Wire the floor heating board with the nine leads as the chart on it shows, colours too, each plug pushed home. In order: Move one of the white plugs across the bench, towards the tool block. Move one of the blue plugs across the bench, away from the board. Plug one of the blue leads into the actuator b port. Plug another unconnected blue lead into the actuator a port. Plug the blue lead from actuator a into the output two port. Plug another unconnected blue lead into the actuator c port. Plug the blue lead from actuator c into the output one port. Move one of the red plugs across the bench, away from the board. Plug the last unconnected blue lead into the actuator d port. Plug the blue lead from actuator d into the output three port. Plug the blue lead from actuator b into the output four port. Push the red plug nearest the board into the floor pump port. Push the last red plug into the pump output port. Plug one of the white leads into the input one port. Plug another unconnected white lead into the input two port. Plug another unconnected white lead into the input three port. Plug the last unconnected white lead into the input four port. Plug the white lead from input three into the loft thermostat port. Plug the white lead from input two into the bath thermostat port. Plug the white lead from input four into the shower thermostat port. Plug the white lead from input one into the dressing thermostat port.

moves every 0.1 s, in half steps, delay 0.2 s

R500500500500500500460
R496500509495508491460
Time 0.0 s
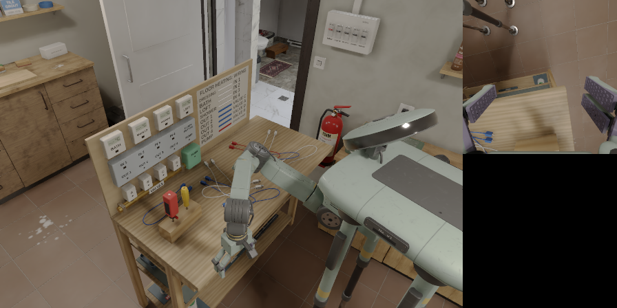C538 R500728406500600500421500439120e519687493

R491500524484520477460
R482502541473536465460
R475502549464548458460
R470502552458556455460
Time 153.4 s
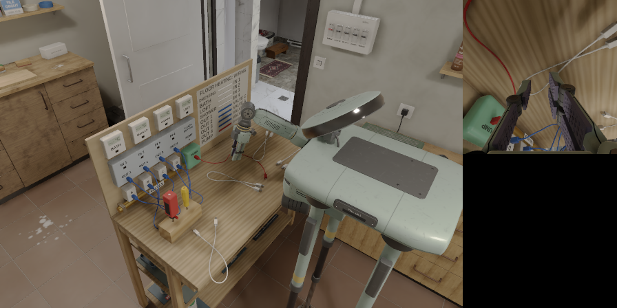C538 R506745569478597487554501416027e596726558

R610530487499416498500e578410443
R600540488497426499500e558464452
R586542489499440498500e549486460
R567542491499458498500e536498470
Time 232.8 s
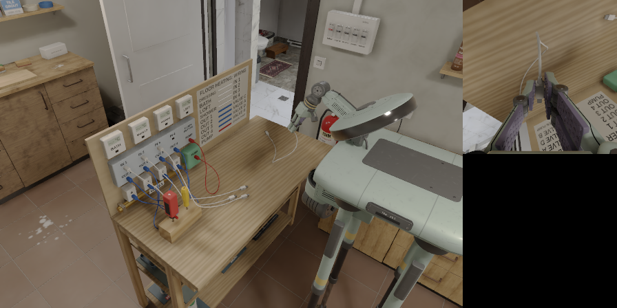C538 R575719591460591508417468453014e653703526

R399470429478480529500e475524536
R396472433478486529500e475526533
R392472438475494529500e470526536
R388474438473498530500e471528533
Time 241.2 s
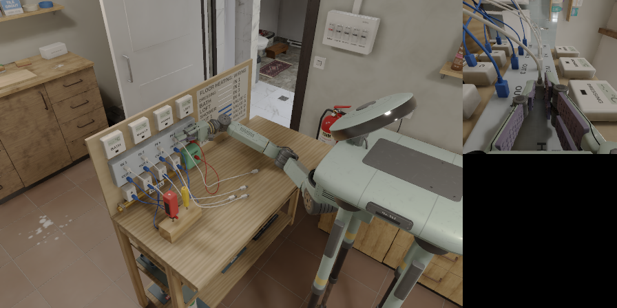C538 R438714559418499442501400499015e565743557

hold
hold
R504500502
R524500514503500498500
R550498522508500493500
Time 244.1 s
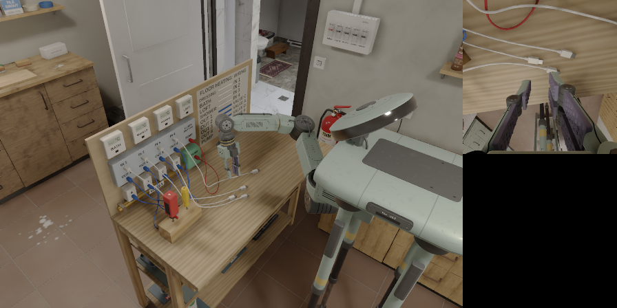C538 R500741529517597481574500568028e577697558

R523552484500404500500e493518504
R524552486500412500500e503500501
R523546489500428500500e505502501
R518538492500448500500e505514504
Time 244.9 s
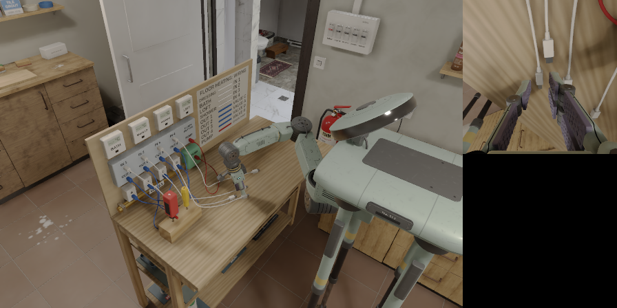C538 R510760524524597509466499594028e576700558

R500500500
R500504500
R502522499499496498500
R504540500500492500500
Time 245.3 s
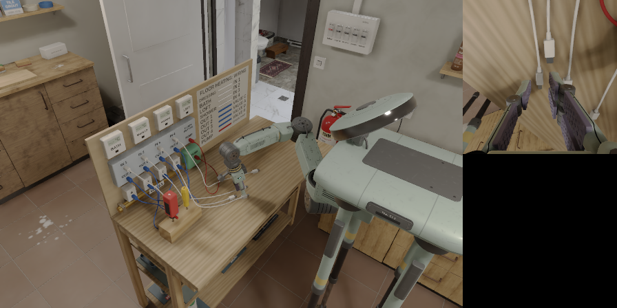C538 R510760524524597509465500594028e576701558

R503538501500494500500
R502528499
R500516500
R500510500500500500473
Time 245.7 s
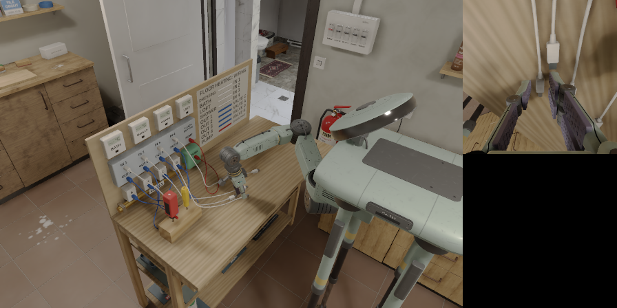C538 R511767524524597510462500592028e576705559

hold
hold
R500500500
Re502494499
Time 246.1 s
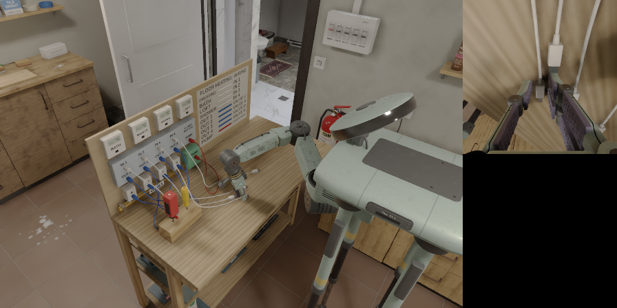C538 R511769524524597510461501592022e576706560

hold
R500496500
R500478500500506500500
R498458501500516500500
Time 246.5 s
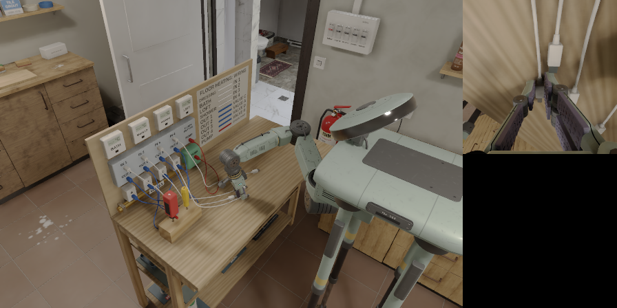C538 R511769524524597510461500592014e576705559

R498442504500536500500e505466493
R493434508502558499500e506458490
R486430515500578500500e509456488
R479430519500594500500e513454486
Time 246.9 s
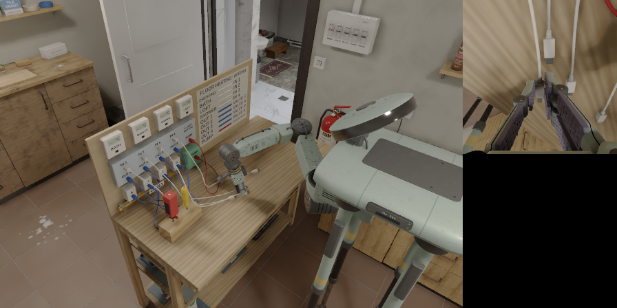C538 R510761524525597506475500597014e577701559

R475434524500600500500e514454485
R473438525500602500500e516456484
R473444525500602500500
R474450527500602500500e519488496
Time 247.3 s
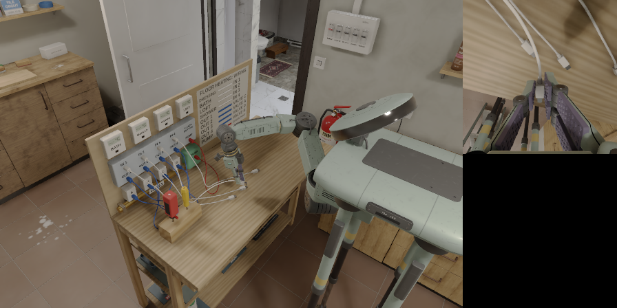C538 R506746528523597489541500591014e579691556

R473452530501604495500e509506504
R473454530503602489500e500500500
R473456530502602480500e484492496
R477458527499598475500e475494496
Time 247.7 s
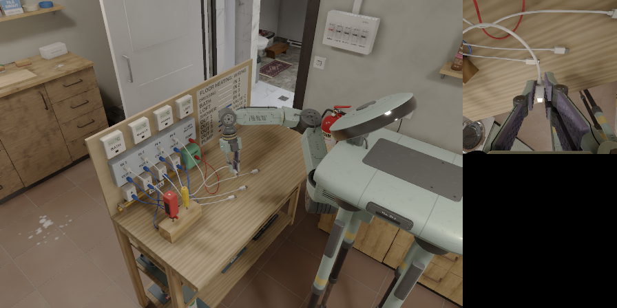C538 R499733535509596475597497526014e582687554

R475458529494598469500e469494495
R475460529486598469500e468500498
R473460530480598470500e475508501
R473462530472594472500e485518506
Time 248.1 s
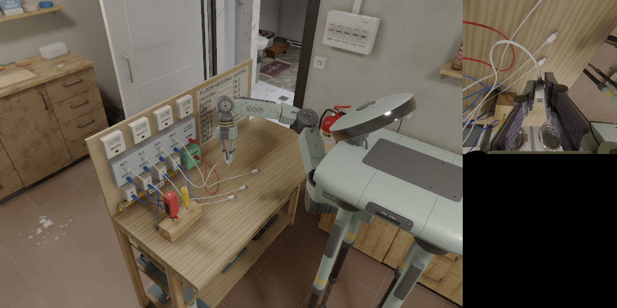C538 R494724540507594468590480462014e578686553

R473462530465594476500e497524511
R470460532459594482500e514538515
R468460533456590491500e531554521
R466460536451590499500e553562523
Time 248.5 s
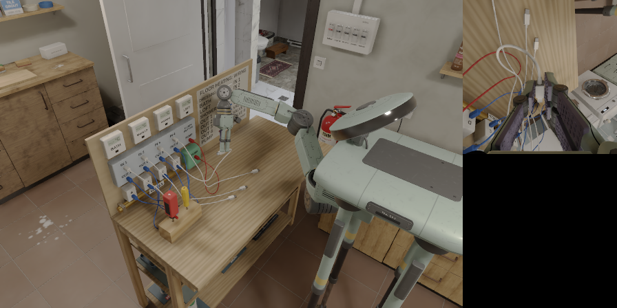C538 R487714548492583445529449419014e575691555

R463458540448588507500e562584524
R461456544449588516500e578592519
R456452551447586528500e591580509
R452448556448578537500
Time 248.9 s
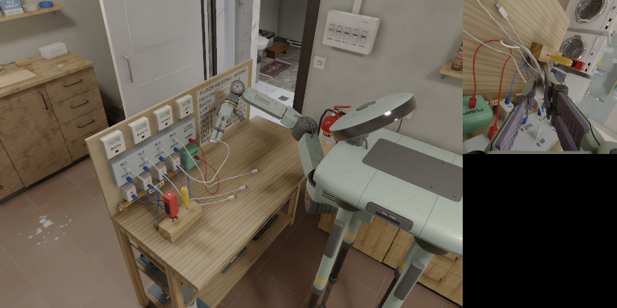C538 R481706555457563436483424437014e583703559

R442446564451554543500
R435452568457528546500e457602506
R438476557468512537500
R450496538481504523500
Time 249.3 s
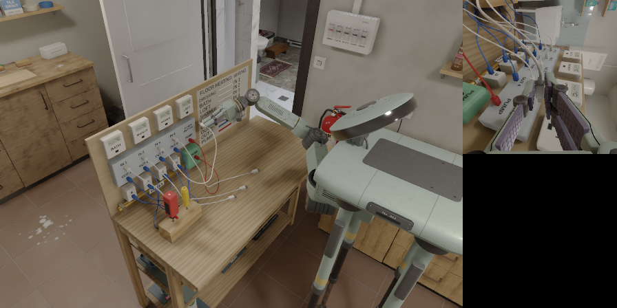C538 R470695567415525453481403482013e596719561

R471498517491502512500e466532497
Re487516498
hold
hold
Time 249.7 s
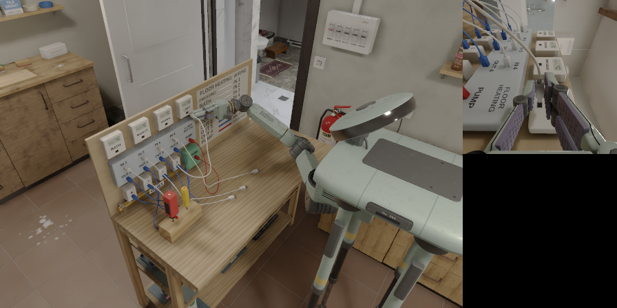C538 R459692576411500455499400501014e583732561

hold
hold
hold
R500500500
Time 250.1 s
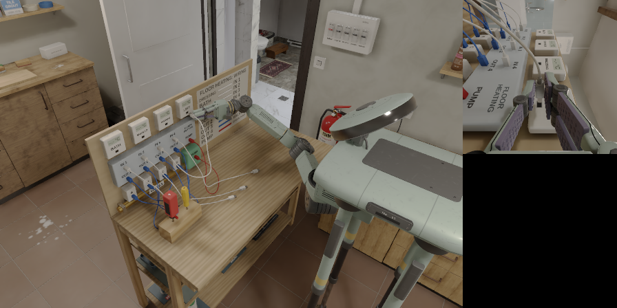C538 R459692576410500456500400500014e583733561

R499500503
R496500505
R495500507500498500500
R493500508
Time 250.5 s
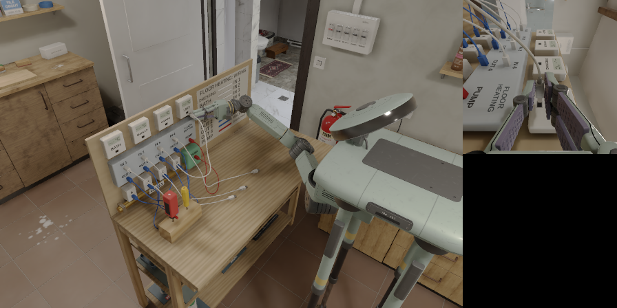C538 R459692576410500456500400500014e583733561

R493500508
R492500507
R492500507
R494500506
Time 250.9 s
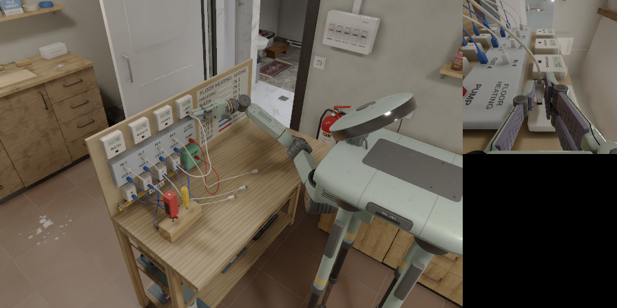C538 R458692578411500455500400500014e580732561

R495500503
R496500500
R496500498
R497500499
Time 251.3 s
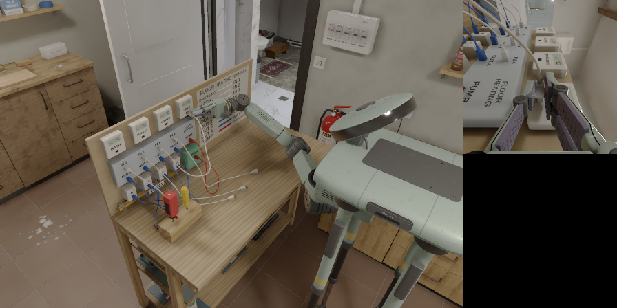C538 R456692579411500455500400500014e579732561

R498498504500494500500
R500498507500488500500e466496497
R498500508501484502500
R496500509501488502500
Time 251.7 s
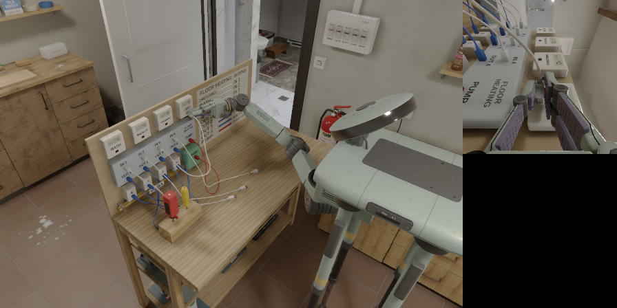C538 R456692579412500453499400500014e577731561

R494500510500492500500
R490500511
R490502511
R490502511
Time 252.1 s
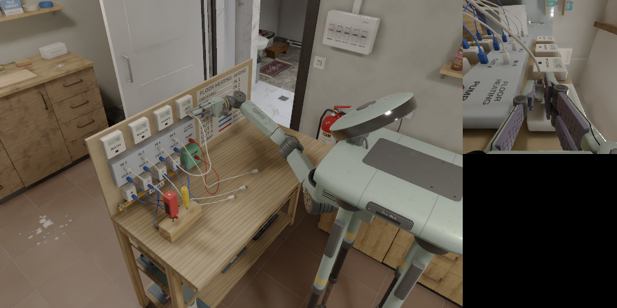C538 R456692581417500444500400500014e568728560

R486502513
R487504514
R488504512
R492502507
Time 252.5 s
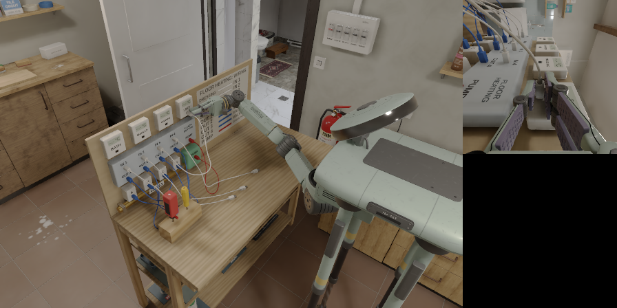C538 R454692582417500443500400500013e565727559

R495500503
R498500501
R500500500
R499500498
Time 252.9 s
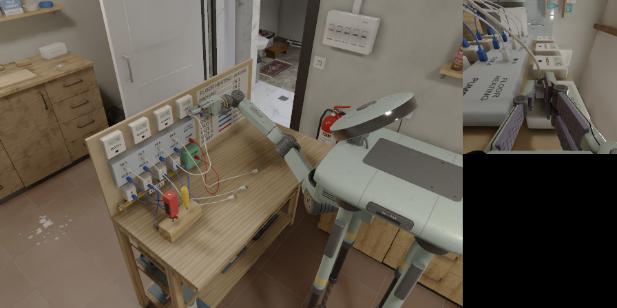C538 R454692582417500444500400500013e566727560

hold
hold
R500500500
hold
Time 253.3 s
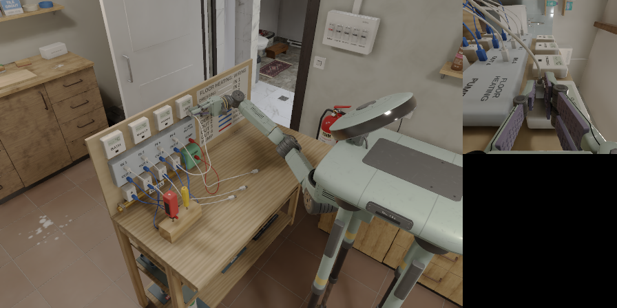C538 R454692582417500445500400500013e567728560

hold
R500500500500500500514
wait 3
R501500502
R517500509502500499500
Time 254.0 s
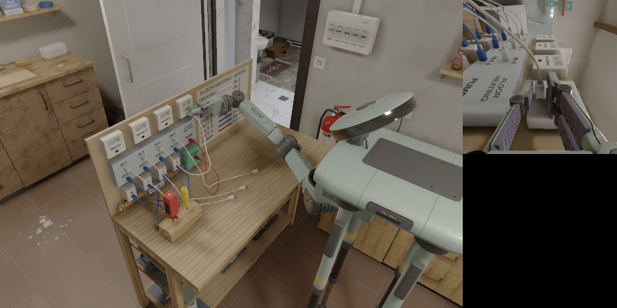C538 R454692582417500445500400500025e567728560

R539500519505500497500
R561504518519500484500
R577510506533500469500
R585514487550500455500
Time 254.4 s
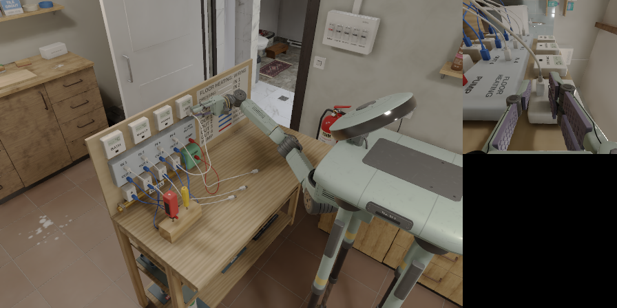C538 R460692584417504445497400496028e572726561

R594522478563498442500e578398494
R593524473569498436500e573384483
R595526472575500433500e563384473
R592528472573500434500e553392464
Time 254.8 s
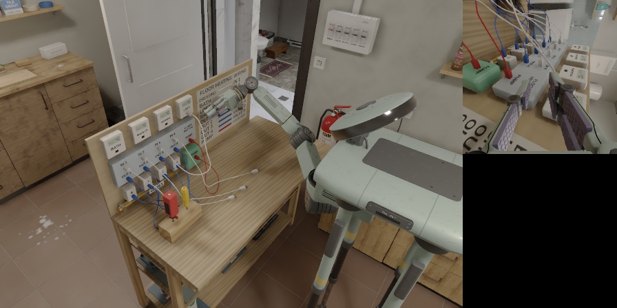C538 R477696582424546454469412464028e584712561

R594528471570500434500e551396456
R588526472558498445500
R582526473547498457500e539460475
R581524469528500472500e549496485
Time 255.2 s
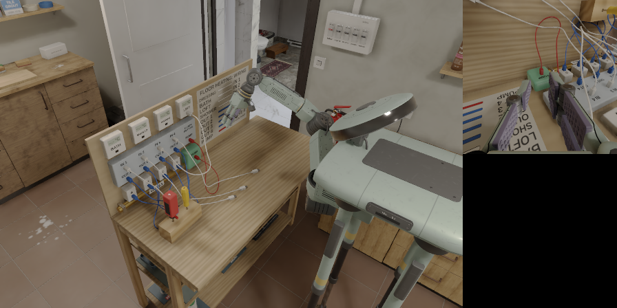C538 R498702576459591494437467429028e598689554

R586522461511500487500e570514485
R580520463e573518483
R557512471e556516486
R534508483
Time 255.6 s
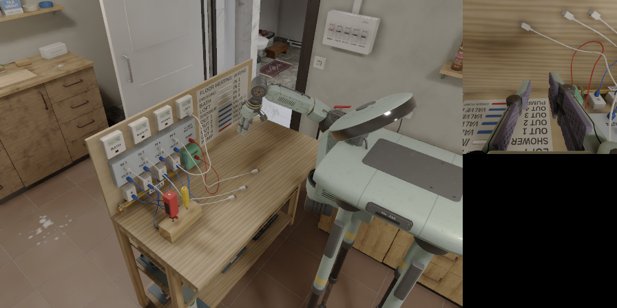C538 R517707569480596518434500425028e611685549

R512504493
hold
hold
hold
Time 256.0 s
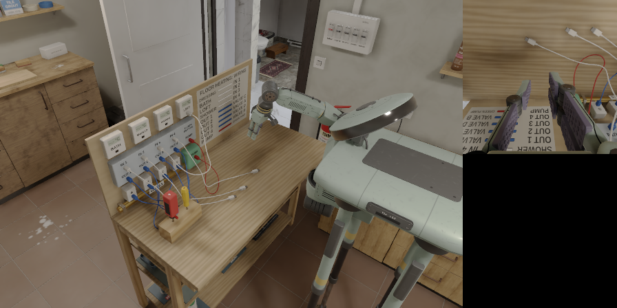C538 R525709565481596518434500425028e619687547

B500502500
B502505500
B503510500
B504516500
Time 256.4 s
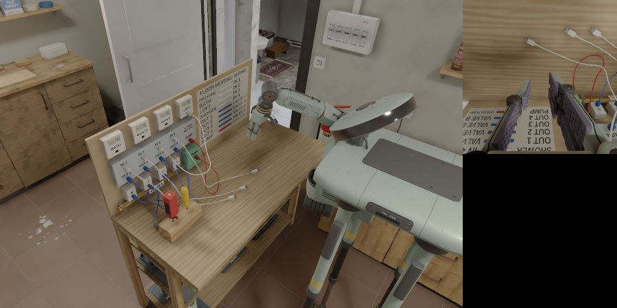C538 R525709565481597517434500425028e618688546

B505521500
B507524500
B508528500
B509532499
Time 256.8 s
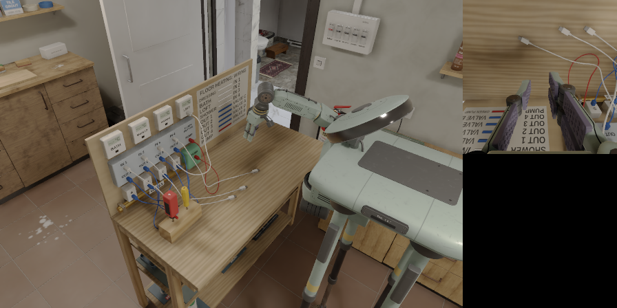C538 R520709561481597517434500425028e613688543

B509534499
B510537500
B511539500
B511540500
